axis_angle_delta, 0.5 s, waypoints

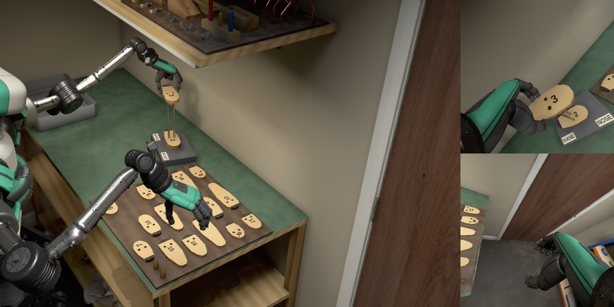R 524 -361 348, 1 0 -100, 98 -21 1, 61, tips 15 9 124, 21 85 126, 4 85 125, -12 86 122, -28 88 109. L 629 516 269, 2 0 -100, -100 -5 -2, 47, tips 15 -15 124, 23 -78 126, 6 -75 125, -10 -43 55, -22 -42 51. Base. Camera 329 -1376 1248, 24 80 -56, 96 -27 3

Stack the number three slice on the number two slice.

right position: 0.0 0.0 0.0; rotation: 0.09 -0.98 -0.17 0.1; gripper: 6.2; thumb: 0.0 -0.1 0.0; index: 0.0 0.0 0.0; middle: 0.0 0.0 0.0; ring: 0.0 0.0 0.0; little: 0.0 0.0 0.0
left position: 0.1 0.0 -14.0; gripper: 3.2; thumb: 0.1 -1.9 -0.3; index: -0.1 1.0 -0.1; middle: 0.1 0.8 -0.2; ring: 0.0 0.1 0.0; little: 0.0 0.0 0.0
base: 0.0 0.0 0.0
